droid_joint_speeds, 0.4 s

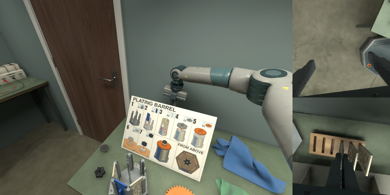R joints 98 29 -107 73 -79 77 -108, 737 -210 125, 3 4 -100, -50 -86 -5, 4. L joints 153 80 -120 111 -69 116 -147, 401 521 372, 0 0 -100, 0 -100 0, 128. Torso joints 678. Base. Camera 144 -5 624, 84 -7 -54, -8 -100 0

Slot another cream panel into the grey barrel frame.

[0.14, 0.01, 0.02, 0.01, 0.09, 0.12, -0.01, 1.00, 0.00, 0.00, 0.00, 0.00, 0.00, 0.00, 0.00, 0.00, -0.002, 0.000, 0.000, 0.000]
